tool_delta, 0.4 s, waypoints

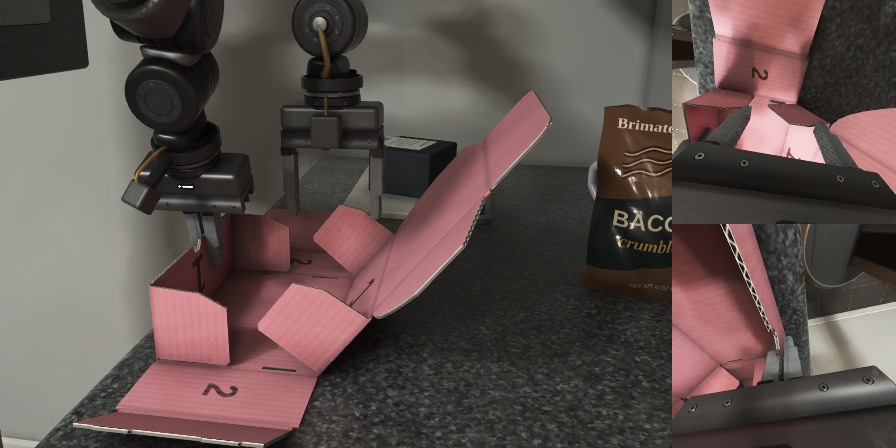R -140 281 755, 7 94 32, -98 1 18, 3. L -2 241 805, 2 100 -1, 98 -2 -19, 87. Base. Camera 333, 0 31 95, 100 0 0

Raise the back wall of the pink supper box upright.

R503500510499501502498 L502468506503500501492
